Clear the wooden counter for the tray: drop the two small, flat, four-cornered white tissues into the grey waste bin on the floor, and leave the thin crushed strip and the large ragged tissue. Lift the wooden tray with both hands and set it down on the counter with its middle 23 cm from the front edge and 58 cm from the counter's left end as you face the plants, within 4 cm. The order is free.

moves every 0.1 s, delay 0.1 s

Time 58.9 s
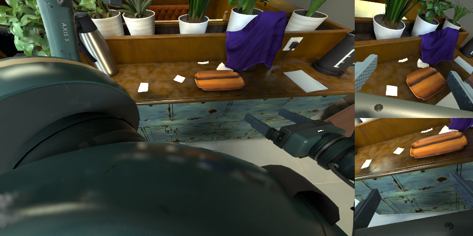C555 R564573299474540588597509524110e595603198 L478523375561532573579487440110e415574322 E541554

hold
E490492
E465474
E434451
E412434
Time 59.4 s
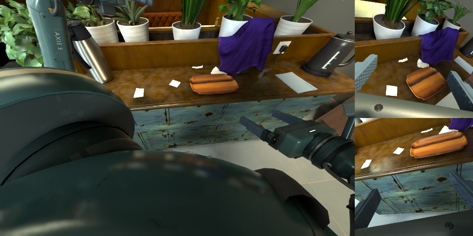C550 R556575304465540584593509535110e598605208 L461525371552532579585487449110e405576310 E534549

E410433
E432449
hold
hold
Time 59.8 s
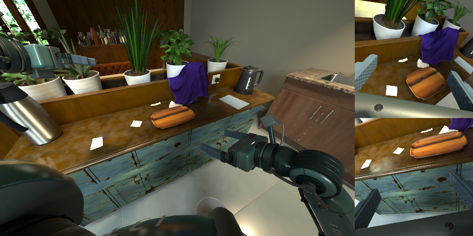C536 R529581316440540569578509562110e599610238 L419531349525532591597487478110e384581274 E516536

hold
L500500500
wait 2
L500501500500500500460
L497508502498499500460
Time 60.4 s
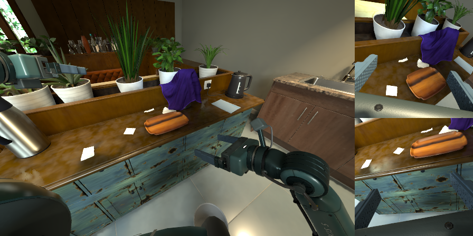C535 R528581316439540568577509564110e599611240 L416531348523532592597487480110e383581272 E515535

L494517504495498501460
L490529507491496502463
L486540509488494502500
L483548509486492502500
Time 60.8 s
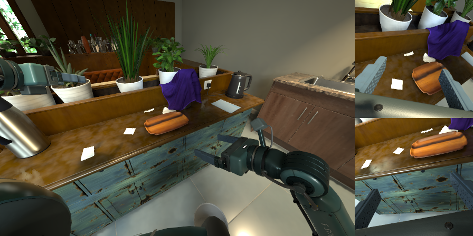C535 R528581316439540568577509564110e599611240 L412543350517543589598487487074e384585270 E515535

L481551508485491502500
L480553506485490502500
L480553504485489502500
L480553501485489501500
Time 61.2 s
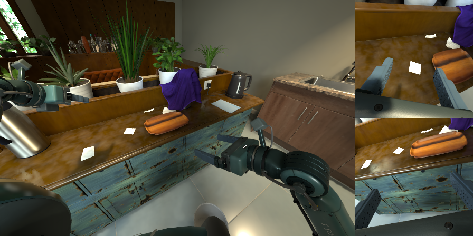C535 R528581316439540568576509564110e599611240 L404565353504562579599489504064e385589265 E515535

L480552499486489501500
L480552497486488501500
L480552495487488501500
L481552492487488500500
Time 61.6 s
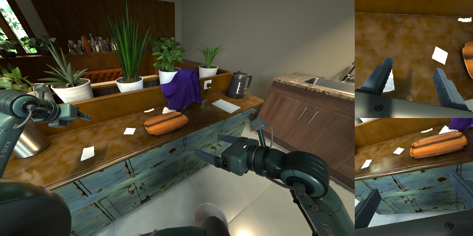C535 R528581316439540568577509564110e599611240 L395588352490576564597493523064e386592260 E515535

L482551490487488500500
L484547489488488500500
L486541489490489500500
L490531490492492500500
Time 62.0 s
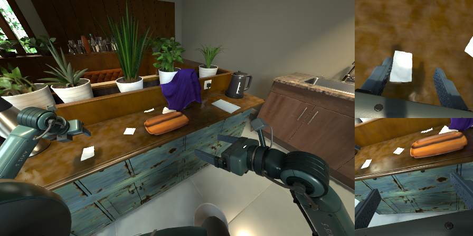C535 R528581316439540568577509564110e599611240 L389606348482585549592498538064e387594256 E515535

L493520493495495500500
L497509497498497500500
L499503499
hold
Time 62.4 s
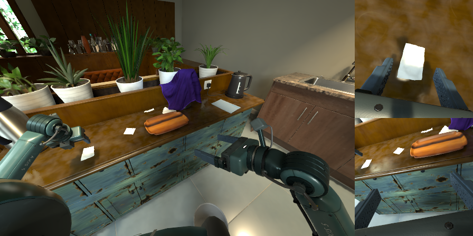C535 R528581316439540568577509564110e599611240 L387613345479588542589500545064e388596255 E515535

hold
L500506502500500500472
L499513504
L498523506
L497530508
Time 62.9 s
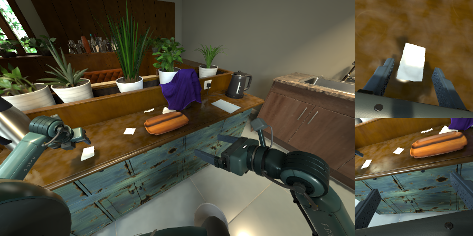C535 R528581316439540568577509564110e599611240 L386617347479588542589500545052e389597254 E515535

L497531508
L498526507
L498520505
L499516503
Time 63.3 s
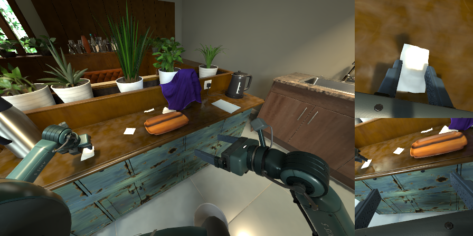C535 R528581316439540568577509564110e599611240 L385629350479588542589500545036e391599254 E515535

L499513502
L499511502
hold
hold
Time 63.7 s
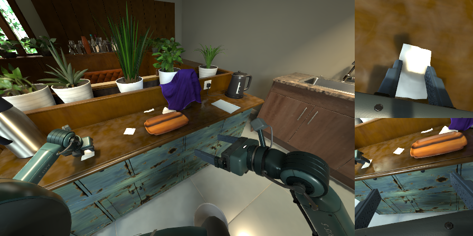C535 R527581317439540568576509564110e598611240 L384632351478587544589500545036e391600254 E515535

hold
hold
L500508500498500499490
L500504500498500499490
L499504500499500499490
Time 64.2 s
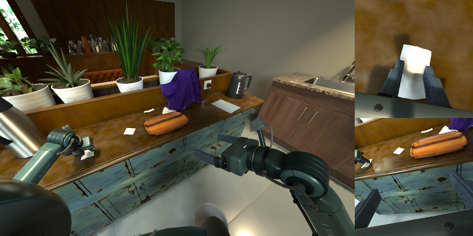C535 R527581317439540568577509564110e598611240 L385632351478588543589500545027e391600254 E515535

L499504500499500499490
L500504499499500500490
L500504499499500500491
L500504499499500500494
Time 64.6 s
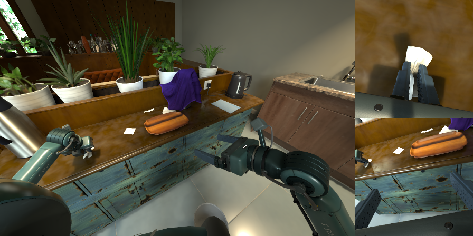C535 R528581317439540568577509564110e599611240 L385632351478588543589500545007e391600254 E515535

L500503499
L500498499499500499495
L501492499
L504482499
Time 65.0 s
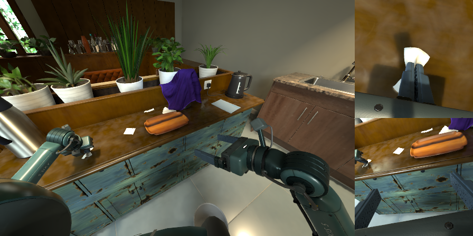C535 R528581316439540568577509564110e599611240 L385630350479588542589500545002e391599254 E515535

L509475499
L512475498
L514478497
L513484497e501500505
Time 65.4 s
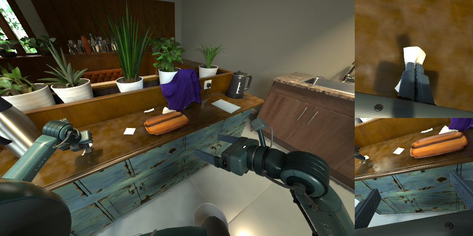C535 R528581316439540568577509564110e599611240 L389620349479588542589500545002e389597257 E515535

L510489498
L505495499
hold
hold
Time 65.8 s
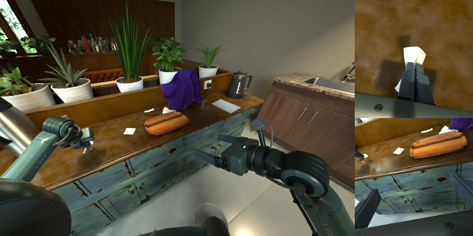C535 R528581316439540568577509564110e599611240 L392617349479588542589500545002e389597258 E515535

hold
L500500501e490489497
Le481476495
Le479470495
Le481470496
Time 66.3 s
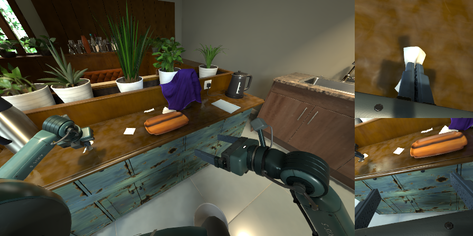C535 R528581316439540568576509564110e599611240 L392617349479588542589500545002e386592257 E515535

Le482469497
L502499500500501500500e485471499
L509498499499502498500e491481501
L518497497498504496500e497492503
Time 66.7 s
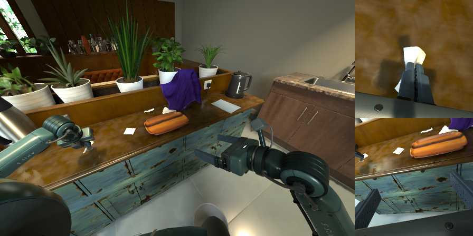C535 R528581317439540568577509564110e599611240 L393617349480589542590499544002e378578256 E515535

L531495495497506493500e500497506
L542495494496509490500e500497508
L550497494496511488500
L555500494496511488500
